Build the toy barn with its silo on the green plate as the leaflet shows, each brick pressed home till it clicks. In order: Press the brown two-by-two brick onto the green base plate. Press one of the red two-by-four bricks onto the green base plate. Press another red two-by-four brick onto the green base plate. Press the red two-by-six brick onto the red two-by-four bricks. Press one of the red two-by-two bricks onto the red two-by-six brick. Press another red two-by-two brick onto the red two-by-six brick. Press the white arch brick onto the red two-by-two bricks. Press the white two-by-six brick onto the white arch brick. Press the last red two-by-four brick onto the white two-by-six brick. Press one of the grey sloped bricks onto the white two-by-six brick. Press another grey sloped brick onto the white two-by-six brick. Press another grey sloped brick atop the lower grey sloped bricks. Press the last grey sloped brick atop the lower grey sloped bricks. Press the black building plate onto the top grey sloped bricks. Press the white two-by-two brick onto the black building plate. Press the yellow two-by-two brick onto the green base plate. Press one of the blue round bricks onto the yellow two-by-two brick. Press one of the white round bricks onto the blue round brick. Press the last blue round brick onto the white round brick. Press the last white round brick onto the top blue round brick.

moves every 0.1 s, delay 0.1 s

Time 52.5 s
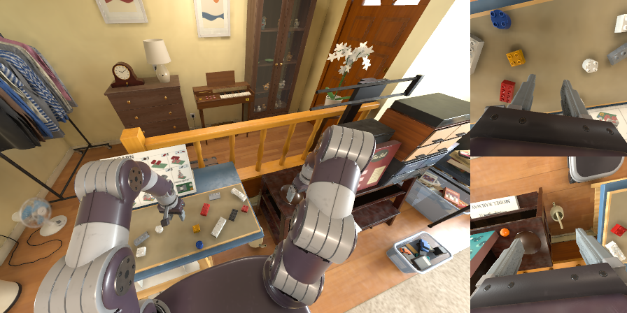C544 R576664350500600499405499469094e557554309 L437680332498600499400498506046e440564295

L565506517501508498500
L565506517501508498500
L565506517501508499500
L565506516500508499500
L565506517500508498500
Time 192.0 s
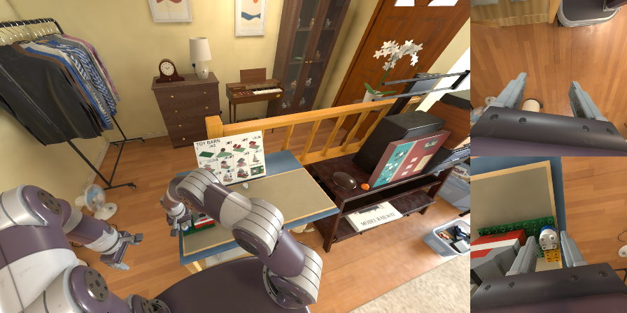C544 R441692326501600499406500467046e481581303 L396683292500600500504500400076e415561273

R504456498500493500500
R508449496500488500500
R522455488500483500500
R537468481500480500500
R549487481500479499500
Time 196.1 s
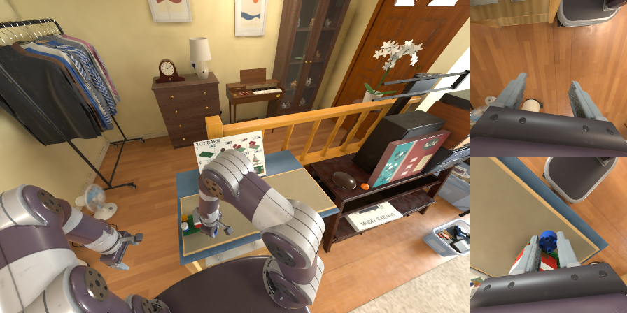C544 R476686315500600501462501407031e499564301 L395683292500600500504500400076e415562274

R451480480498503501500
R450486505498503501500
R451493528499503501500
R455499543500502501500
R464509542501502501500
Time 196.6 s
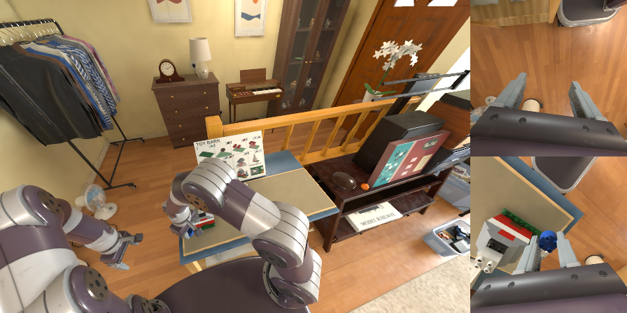C544 R448679317501600499457500410031e488567297 L395683292500600500504500400076e415561274

R476520531
R487522517501501501500
R495514507
R500506502
hold
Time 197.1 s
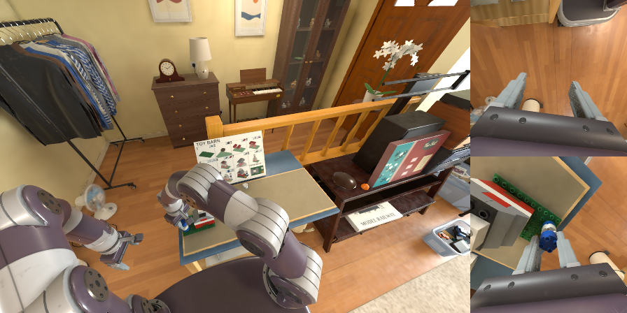C544 R441687326500600500456500410031e483577302 L396683292500600500504500400076e415561273

hold
R501500499
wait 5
R502499499
hold
hold
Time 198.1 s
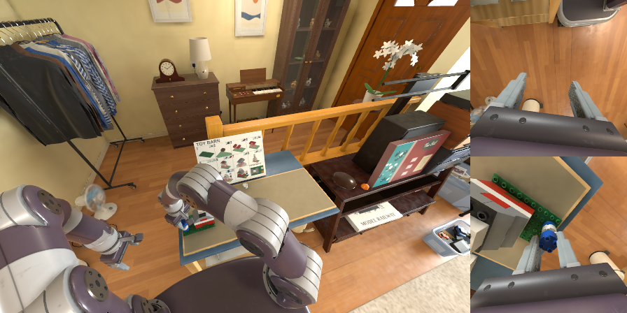C544 R441687326500600500456500410031e482578302 L395683292500600500504500400076e415561273

hold
R500502499500499500500
R500506499
R500507499
R501505500
R501505500
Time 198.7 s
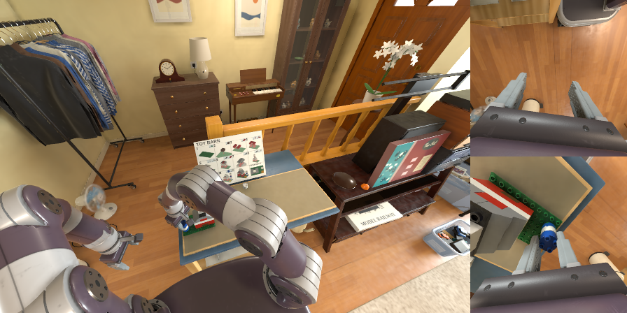C544 R441690326500600500457500410031e482579303 L395683292500600500504500400076e415561273

R501506499499500500500
R501508499
R501509499
hold
hold
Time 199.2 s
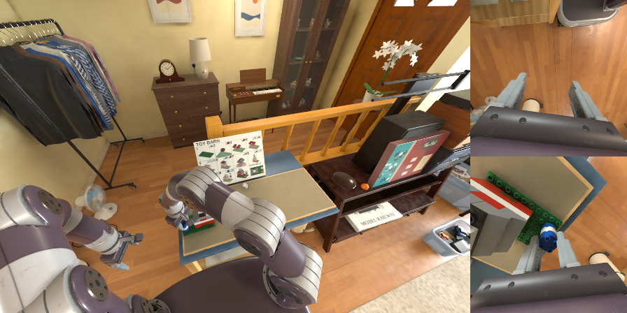C544 R440691326500600500457500410031e480581304 L395683292500600500504500400076e415562274

R501503499
R502500499
R502499499
hold
hold
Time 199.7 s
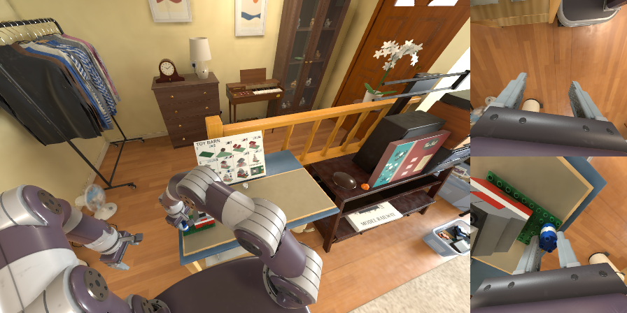C544 R441690326500600499457499410031e481580303 L395683292500600500504500400076e415561273

R501498499500500500515
R501497499
R501494500
R501490500
R501477499
R502462500
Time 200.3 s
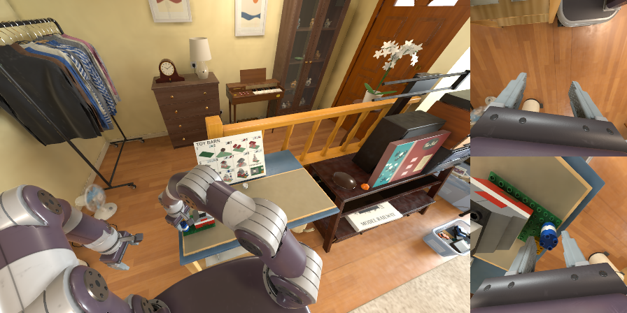C544 R441688326500600499457499410046e483577302 L395683292500600500504500400076e415561273

R507449504
R515445510
R529456523
R543474534
R550490541
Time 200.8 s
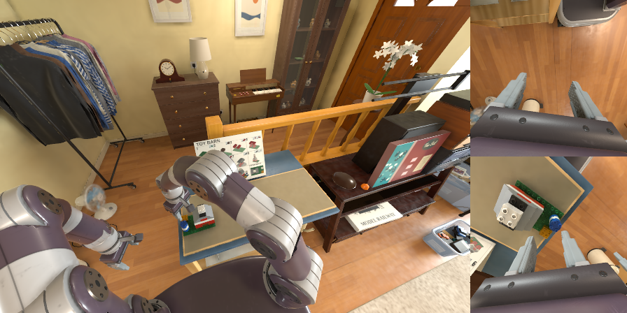C544 R449665333499600499457499410046e495562303 L395683292500600500504500400076e415561274

R553499543
R553507543501500499500
R552513543
R551519541
R550522541
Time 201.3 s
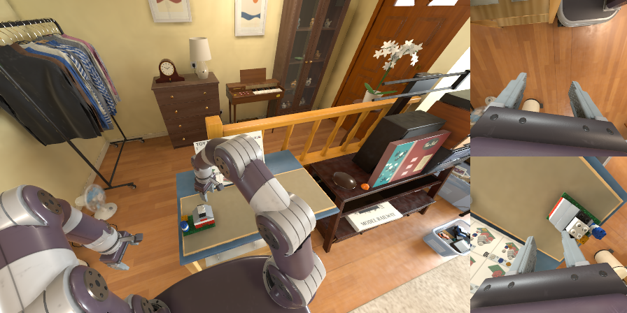C544 R474667355499600499457499410046e507564316 L395683292500600500504500400076e415561273

R550524540
R550524540
R550525540
R550525541
R548525540502500499500
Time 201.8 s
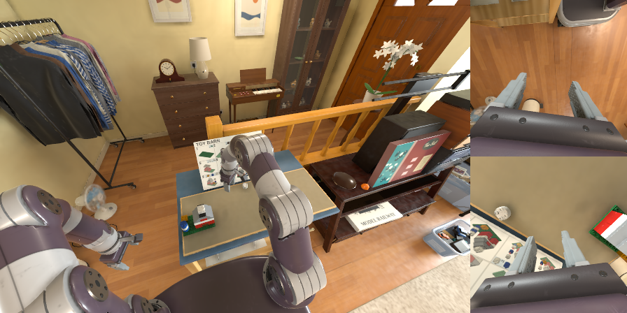C544 R496679374499600498457498410046e516573328 L395683292500600500504500400076e415561273

R546526537
R536525528
R524523518
R512513509
hold
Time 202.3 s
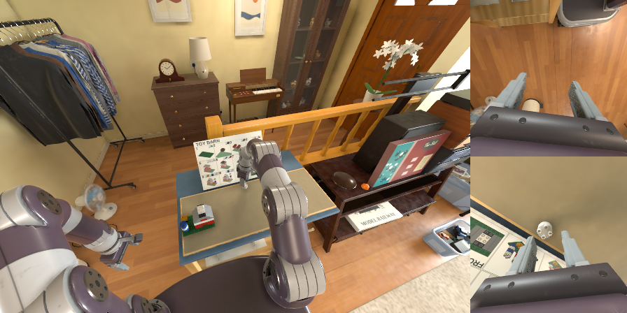C544 R516693391500600499457499410046e526589340 L395683292500600500504500400076e415561273

hold
hold
R500500500
hold
R500503499
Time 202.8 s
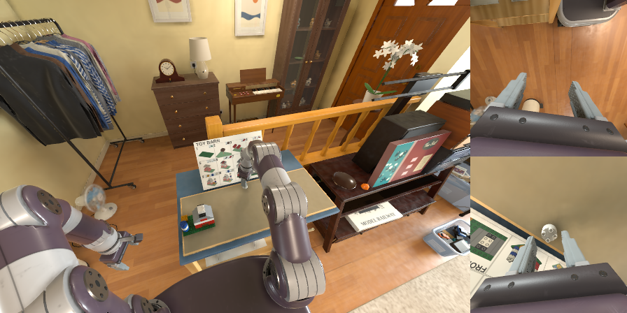C544 R516693391500600500457500410046e526589340 L395683292500600500504500400076e415561273

R499508498
R499513498
R500517499
R500515500
R500510500
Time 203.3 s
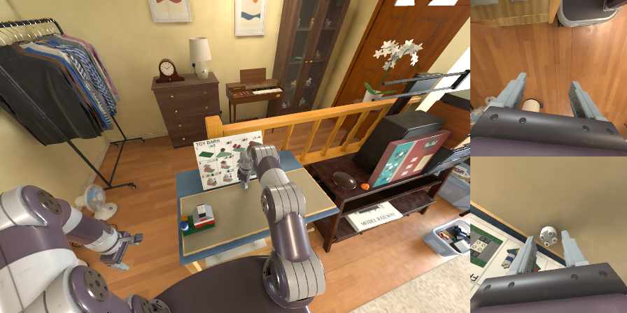C544 R516700391500600500457500410046e525594342 L395683292500600500504500400076e415561273

R500504500
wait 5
R500499499
hold
hold
hold
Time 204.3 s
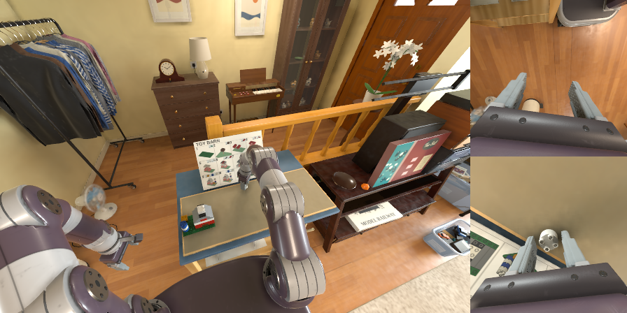C544 R515702391500600500457500410046e525595342 L395683292500600500504500400076e415561273

R500499499500500500460
R500499499500500500460
R500499499500500500469
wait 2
R501499499
R498492497
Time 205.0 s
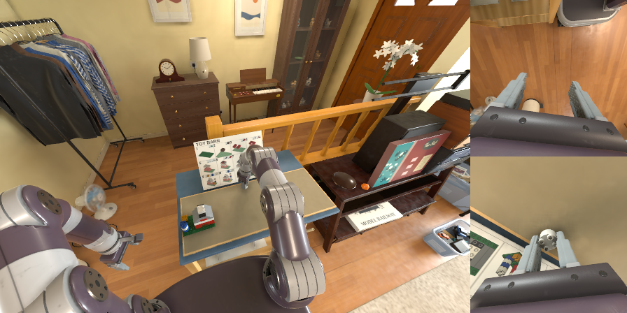C544 R515702391500600500457500410030e525595342 L395683292500600500504500400076e415561273

R494481493500499500500
R484471485500497500500
R471467474500496500500
R461467466499495500500
R457469462499494500500
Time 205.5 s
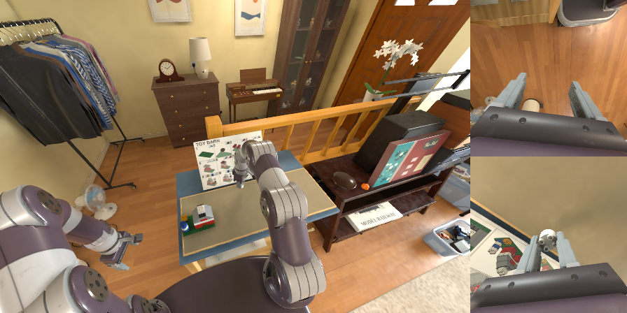C544 R504688382500600501461501408030e519581334 L395683292500600500504500400076e415561273

R455470461499493501500
R455470461499492501500
R456471460499492500500
R456472461499492500500
R455472460499491501500
